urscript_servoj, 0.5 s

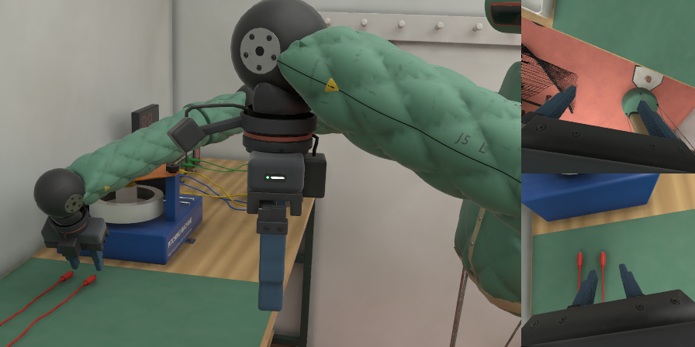R joints 94 0 -109 54 -93 101 145, 943 58 64, -3 -50 -87, -100 5 1, 40. L joints -30 92 54 112 100 -111 25, 562 630 331, 0 0 -100, 0 -100 0, 110. Torso joints 607. Base. Camera 556 1166 572, 4 -96 -26, -100 -5 3
servoj([1.6340, 0.0005, -1.9021, 0.9470, -1.6173, 1.7672, 2.5313]) # right
rq_move(163) # right
servoj([-0.5314, 1.5991, 0.9349, 1.9497, 1.7394, -1.9288, 0.4313]) # left
rq_move(0) # left
set_torso([0.607])
set_base([0.000, 0.000, 0.0000])

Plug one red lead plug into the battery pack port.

servoj([1.6238, -0.0252, -1.9049, 0.8902, -1.6231, 1.7627, 2.5185]) # right
set_base([0.000, 0.000, 0.0005])
